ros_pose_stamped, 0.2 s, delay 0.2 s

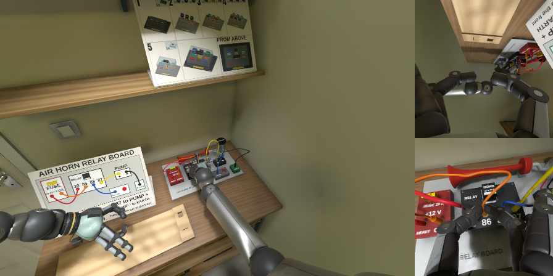R 741 -56 80, 78 9 -61, 13 -99 1, 0, tips 0 -10 145, 23 87 141, 0 7 147, -23 79 145. L 449 217 187, 20 -72 -67, 97 26 1, 21, tips 0 20 129, 23 -103 129, 0 -19 130, -23 -103 129. Base. Camera 139 -13 792, 75 -14 -64, -18 -98 0
right_pose: {position: {x: 0.7410, y: -0.0559, z: 0.0804}, orientation: {x: -0.896, y: -0.061, z: -0.438, w: 0.022}}
right_gripper: {position: 0.0000}
right_thumb: {thumb_x: 0.0000, thumb_y: -0.0101, thumb_z: 0.1447}
right_index: {index_x: 0.0230, index_y: 0.0871, index_z: 0.1413}
right_middle: {middle_x: 0.0000, middle_y: 0.0075, middle_z: 0.1466}
right_ring: {ring_x: -0.0230, ring_y: 0.0795, ring_z: 0.1448}
left_pose: {position: {x: 0.4493, y: 0.2170, z: 0.1869}, orientation: {x: 0.556, y: 0.724, z: -0.245, w: 0.327}}
left_gripper: {position: 0.0213}
left_thumb: {thumb_x: 0.0000, thumb_y: 0.0203, thumb_z: 0.1292}
left_index: {index_x: 0.0230, index_y: -0.1027, index_z: 0.1291}
left_middle: {middle_x: 0.0000, middle_y: -0.0187, middle_z: 0.1305}
left_ring: {ring_x: -0.0230, ring_y: -0.1028, ring_z: 0.1291}
base: {forward: 0.0000, left: 0.0000, turn_left: 0.000}

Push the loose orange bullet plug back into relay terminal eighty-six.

right_pose: {position: {x: 0.7418, y: -0.0567, z: 0.0773}, orientation: {x: -0.896, y: -0.061, z: -0.439, w: 0.023}}
right_thumb: {thumb_x: 0.0000, thumb_y: 0.0099, thumb_z: 0.1337}
right_index: {index_x: 0.0230, index_y: 0.0898, index_z: 0.1399}
right_middle: {middle_x: 0.0000, middle_y: -0.0256, middle_z: 0.1265}
right_ring: {ring_x: -0.0230, ring_y: 0.0799, ring_z: 0.1445}
left_pose: {position: {x: 0.4492, y: 0.2171, z: 0.1870}, orientation: {x: 0.556, y: 0.724, z: -0.245, w: 0.327}}
left_gripper: {position: 0.0211}
left_thumb: {thumb_x: 0.0000, thumb_y: 0.0202, thumb_z: 0.1293}
left_middle: {middle_x: 0.0000, middle_y: -0.0186, middle_z: 0.1310}
left_ring: {ring_x: -0.0230, ring_y: -0.1027, ring_z: 0.1291}
base: {forward: -0.0001, left: 0.0001, turn_left: 0.000}
